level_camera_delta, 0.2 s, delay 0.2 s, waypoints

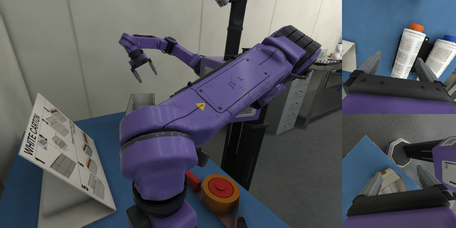R -130 228 1001, 47 88 2, 88 -47 -3, 94. L -7 320 176, 3 100 7, 57 4 -82, 94. Base. Camera 473, 1 42 91, 100 -1 0

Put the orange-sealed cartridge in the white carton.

R502500499496485500500 L512504468492509503500
